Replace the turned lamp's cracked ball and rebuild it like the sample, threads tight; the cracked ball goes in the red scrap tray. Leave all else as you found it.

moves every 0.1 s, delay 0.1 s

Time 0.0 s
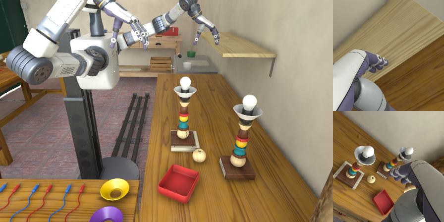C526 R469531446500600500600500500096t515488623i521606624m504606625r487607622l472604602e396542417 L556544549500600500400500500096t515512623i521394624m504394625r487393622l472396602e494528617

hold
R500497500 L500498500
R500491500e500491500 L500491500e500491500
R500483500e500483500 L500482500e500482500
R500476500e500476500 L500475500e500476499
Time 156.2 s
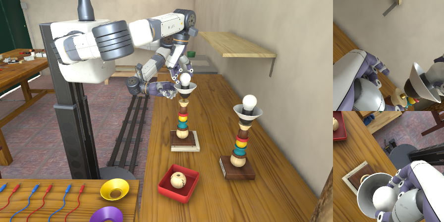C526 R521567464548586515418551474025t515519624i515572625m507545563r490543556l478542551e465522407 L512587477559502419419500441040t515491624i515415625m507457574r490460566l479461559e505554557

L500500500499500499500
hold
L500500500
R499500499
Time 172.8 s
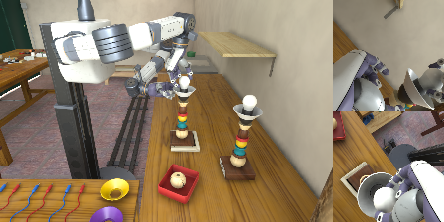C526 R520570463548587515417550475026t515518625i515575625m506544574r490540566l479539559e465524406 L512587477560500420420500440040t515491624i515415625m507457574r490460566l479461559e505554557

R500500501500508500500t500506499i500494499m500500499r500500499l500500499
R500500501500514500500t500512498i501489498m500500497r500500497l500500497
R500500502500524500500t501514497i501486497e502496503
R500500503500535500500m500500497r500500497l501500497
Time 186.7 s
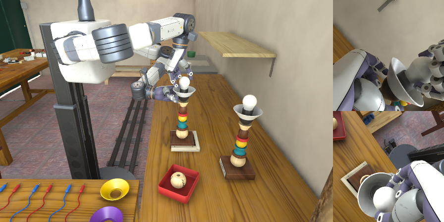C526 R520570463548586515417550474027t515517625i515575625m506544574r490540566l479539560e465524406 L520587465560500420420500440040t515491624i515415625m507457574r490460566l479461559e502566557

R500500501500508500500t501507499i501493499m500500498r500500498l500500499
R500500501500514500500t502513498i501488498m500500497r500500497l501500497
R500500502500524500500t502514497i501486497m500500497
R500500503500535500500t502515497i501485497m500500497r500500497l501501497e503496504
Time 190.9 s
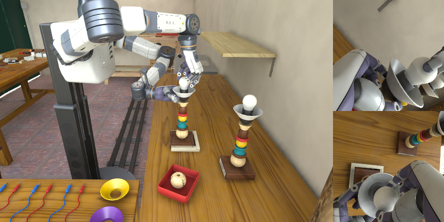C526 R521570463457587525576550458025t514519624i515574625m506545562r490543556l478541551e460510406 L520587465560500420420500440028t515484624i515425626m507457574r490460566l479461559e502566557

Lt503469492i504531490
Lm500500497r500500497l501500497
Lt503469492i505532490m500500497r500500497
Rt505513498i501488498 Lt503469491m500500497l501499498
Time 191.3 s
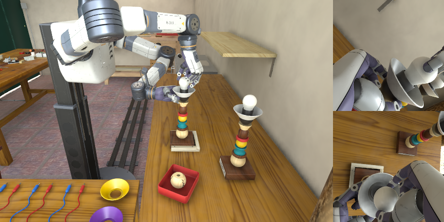C526 R521570463457587525576550458025t514519624i515574625m506545562r490543556l478541551e460510406 L520587465559500420420500441026t515482624i514426625m507456570r490460562l479461556e502566558

R499500500500503500500i501487498 L500499500500503500500m500500497r500500497l500500498
R499500500500507500500 L501499500500506500500t502472493i503529491m500500497l500500498
R499500500500511500500 L502499501500510500500t502471492i503531490m500500497r500499497l500500498
R499500500500514501500t506513498i501488498 L502500501500513500500t503469491i504533489m500500497l500499498
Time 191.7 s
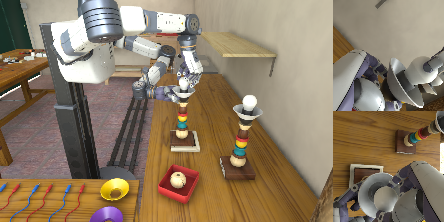C526 R521570463460587528572549452025t514519624i515574625m506545562r490543556l478541551e459510406 L520587465553500415415499447025t515482624i514426625m507456566r491460559l479460553e503564561

R499500500500515501500t506512499e499494502 L503500501500515499500
R499500500499516501500t506511499i500489498 L503499501500516499500m500499498r499499499l500499499
R499500500499516500500 L502499501500516500500t502472493i505529492l500499499
R499500500500516500500t507510498i500491498 L503499501500516500500t503469491i506532490m500499499r500499499
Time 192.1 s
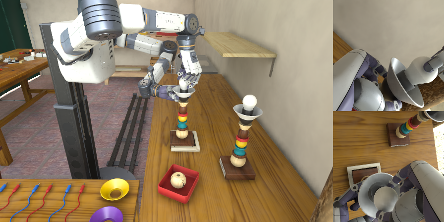C526 R521570463466587536560549437025t514519625i515574625m506545562r490543556l478541551e459508407 L521587465534500406406500466026t515482624i514427625m507456563r490459557l478459551e506559570

R498500499500516501500t506508499i500492499 L503499500500516500500r500499499
R498500499500515501500t505507499i500493499m500500501 L502499500500515500500r500498499
R498500500500515500500t506509499i501491499r500500501 L502498500500516499500
R499499500500515500500 L502498501500516499500
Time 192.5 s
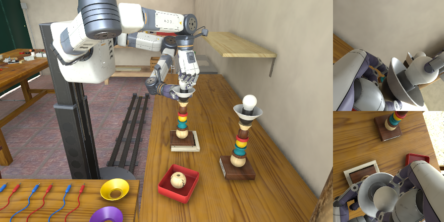C526 R521571463475587543546549426026t513518624i515573625m506545563r490543556l478541551e458507406 L521587464514500401401499486026t515482624i519427626m507455563r490457556l478459551e507554577

R500499500500513501500i501492499r499500500 L501499502500514499500
R500499500500509501500i500494499 L501499502500510500500
R501499500500505500500t506509499i500495499 L500500503500507500500
Rt504508499m500500501r500500501l500500501
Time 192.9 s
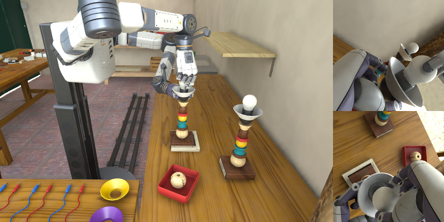C526 R521570463480587546535550421026t515517625i515572625m506545563r489543557l478541551e458507407 L521587464501500400400499499026t515482624i520427626m507455563r490457556l478459551e508551581

Ri500496500m500500502 Lt505468491i500531489
Rr500499501 L499500503
Rt504511498i500494499
Rm500500499 L500500501500500500500
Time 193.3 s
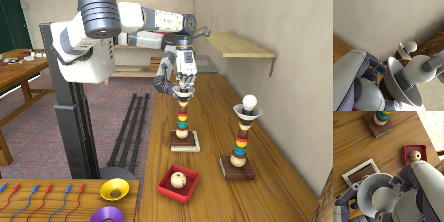C526 R521570463481587546535550421027t515517625i515572626m506545565r490542558l478541552e458507407 L521587464500500400400500500025t515482624i517427625m507455563r490457556l478459551e508551581

Rr500501499
Rt504511499l501500499
hold
L500500501500500500500
Lt507469491
L500500501
hold
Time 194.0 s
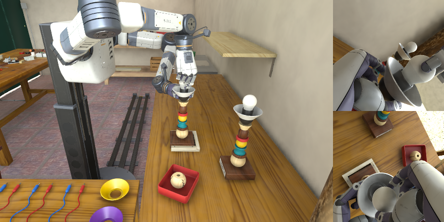C526 R521570463481587546535550421026t514518625i515573625m506545564r490543557l478541551e458507407 L521587463500500400400500500026t514482624i516427625m507455563r490457556l478459551e508551581

Rt503507499i500496499 Lt505477495i501522494
Rt501502500i500499500 Lt501493499i500507499
Rt500499500i500501500 Lt500501500i500499500
Rt500496500i500503500 Lt501503500i501497500
Rt500495500i500505500m500500501 Lt501506500i501495500m500500501
Rt501495500i501507500m500499505r500498503l500499504 Lt501510499i500489500m500501505r500501502l501502503
Ri501505500m500499507r500499503l500499503 Lt501507500i499491500m500502507r500502506l500502505
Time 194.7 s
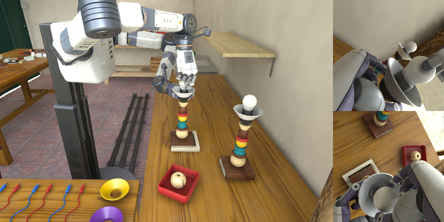C526 R521570463481587546535550421033t514513625i514578625m506545565r490543557l478541552e458507407 L521587464500500400400500500034t515487625i517422625m507455564r490457556l478459551e508551581

Rt500499500i500502500m500499507r501497504l501498504 Lt500503500i498496500m500501507r500501504l500501504
Rm500500505r501498504l501499504 Lt500499500m500500506r500501506l500500502
Rt500501500l501499504 Lt500498500r500501505l500500502
Rr500500502l500500503 Lr500502503
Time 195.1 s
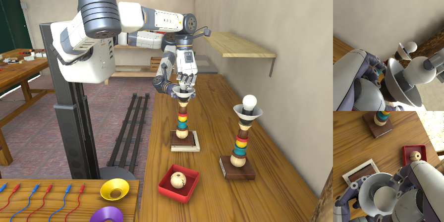C526 R521570463481587546535550421036t514512625i515581625m506543573r491539563l479539557e458507407 L521587464500500400400500500041t515492624i515415626m507457572r490459563l478460556e508551581

Rm500500501r499500502 L499501502m499500501r500500502
R500500500500499500500 L499501503r500500501l501500502
R500500500500494500500r500500502 L499501503500497500500m500500501
R501500501500488500500r500501501 L498500502500493500500
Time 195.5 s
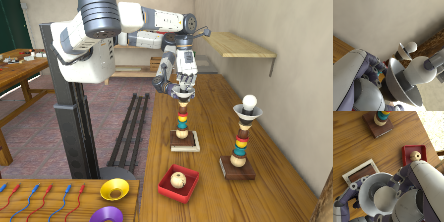C526 R521570463480587546536550421035t515512625i515581625m506543574r490539565l479539559e458507406 L521587465501500400400500499040t515491624i515416626m506457574r490460566l479461558e507551581

R501500501500485500500r500501501 L497500500500488500500l500500501
R501501500500485500500 L496500499500484500500
R501500500500485500500 L496501499500482500500
R501500501500485500500 L496501498500481500500
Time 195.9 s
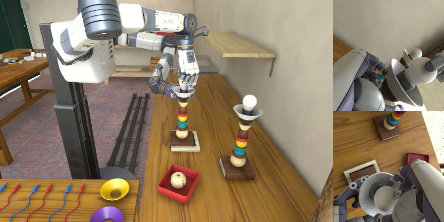C526 R521570463471587540551550430035t515512625i515581625m506543574r490540566l479539559e459509406 L521587465519500402402500481040t515491624i515416626m506457574r490460566l479461559e507556575

R501500501500485500500 L497500498500481500500
R501500501500485500500 L497500498500481500500
R501500500500485500500e500500500 L497500498500482500500
R501500501500485500500 L497500498500483500500
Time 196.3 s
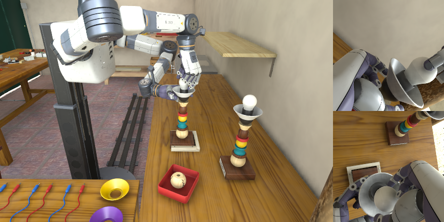C526 R521570463463587533565550443035t515512625i515581625m506543574r490540566l479539559e459510406 L521587465544500410410500456040t515491624i515416626m506457574r490460566l479461559e504563565

R500500501500485500500 L497500499500486500500
R500500501500487500500 L498500499500490500500
R501500501500492500500 L500500499499494500500
hold
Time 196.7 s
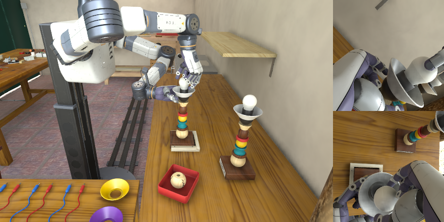C526 R521570463457587525575550456035t515512625i515581625m506543574r490540566l479539559e460510406 L520587464559500419419500441040t515491624i515416626m506457574r490460566l479461559e502567558

L500500500500500500500
hold
Ri500499500 Lt500499500
Rt500505500i500495500 Lt500488500i500511500
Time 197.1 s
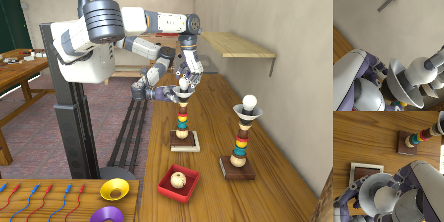C526 R521570463457587525575550457035t515512625i515581625m506543574r490540566l479539559e460510406 L520587465560500420420500440040t515491624i515416626m506457574r490460566l479461559e502567558

R500500499500500499500
Ri500495500 Lt500489500i500512500
Rt500504500i500496500 Lt500502500i500502500
Ri501496499 Lt501490498i502513497m500500498r500500499l500500499
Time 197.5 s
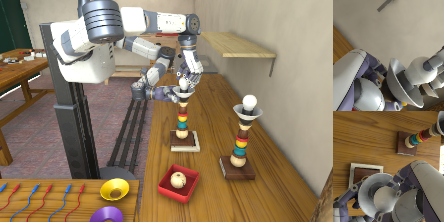C526 R521570463458587525576549457028t515517625i515576625m506543574r490540566l479539559e460510406 L520587464560500420420500440027t515483625i515424626m506457574r490460566l479461559e502567558

Rt501515497i502485497m500500498r500500498l500500498 L500500500t502477495i503524494m500500497r500500497l500500497
Rt502526493i503474493m500500497r500500497l501500497 Lt503469491i504531490m500500497l501500497
Rt503529491i504472492m500500497r500500497 Lm500500497r500500497
Rt502527493m500500497r500500497l501501497 Lt502468491i504532490m500500497r500500497l501499498
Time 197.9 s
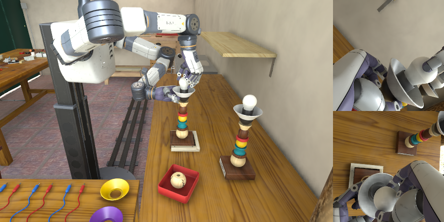C526 R521570463458587525576549457024t515520624i515574625m506543572r490540564l479539557e460510406 L520587464560500420420500440025t515482624i515426625m506456571r490460563l479461556e502567558

Rt502523494i503476494m500500497r500500497 Lm500500497l500500498
R500500500501501500500t501521495i502479495m500500497r500500497l500500498 L500500500500502500500m500500497r500500497l500500498
R500499500501504500500t500517496i501483496m500500497r500500497l500500498 L501500501500505500500t503469491m500500497l500500498
R499499500500509501500t499513498i501487498m500500497l500500498 L501500501500509500500m500500497r500499497l500499498
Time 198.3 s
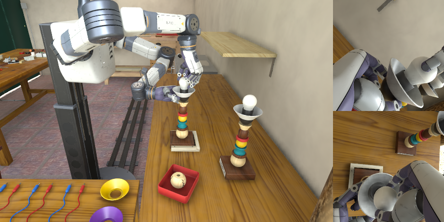C526 R521571463458587526575549456024t516520624i515573625m506544568r490540560l479540554e459510406 L520587464558500419419500442025t515482624i515426625m507456567r490460560l479460554e502566559

R499499500500512501500t500511498i501489498m500500497r500501497l500501498 L502500501500512500500
R499500499500514501500t501509499i501490499m500500497 L502500501500515500500m500499497l500499498
R499500498501515501500t503508499i500492499m500501498l500501499 L502500501500516500500i504531490r499499499
R498499498500516501500t505507499r499502499l500501499e498495501 L501500501500517500500
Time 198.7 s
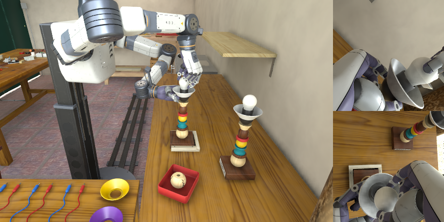C526 R521571463463587532567549444025t512519624i516574625m506544564r490541557l478541552e459510406 L521587465544500410410500456027t515483625i515427625m507456564r490459557l478459552e505562567

R498499499500516500500i500494499l500501500 L501500502500517500500
R499499500500515500500t506507499m500500501r500501501l500500501 L501499502500517500500t502467490r500499499l500499500
R499500500500515500500 L502499500500517500500t501471492i504526493
R499500499500515501500t506510498i500490498 L502499500500517500500t501468491i505528492r500499499
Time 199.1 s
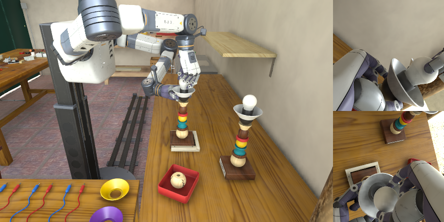C526 R521570463471587540553549431025t513519624i516574625m506544564r490542557l478541552e458508406 L521587465525500403403500475026t516483625i514428625m507455563r490458556l478458551e507556575

R498500499500515501500t506513498i500487498m500500499r500501499l501500499 L502499499500518500500t501471492i504525493r500499499
R499500500500513500500t507514498i501486498 L502499498500516500500t501468491i505528492
R499500500500511500500t506515497i501485497m500501499 L501499497500513500500t502467490i505529491
R499500500500507501500t505513498m500501499 L500499497500508500500
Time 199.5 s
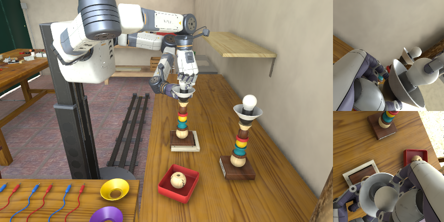C526 R521570463480587544539549422024t514520624i515574625m506544564r490543557l479541551e458508406 L521588465505500400400499495026t515483625i515428625m507455563r490457556l478458551e507553582

Rt505511498i500488498r499500499 L499497498500505499500
Rt506509499i501489498l500501500 L499497497t505470491i503529491
Ri501489498
Rt506508499i501490499
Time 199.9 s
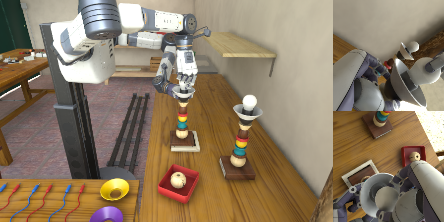C526 R521570462481587545535549420025t514520624i515575625m506545563r490543556l478542551e458508406 L521588465500500400400499500023t512480624i515429625m507455563r490457556l478458551e507552583

L499500500500500500500
R499500501501500500500t504508499
hold
hold
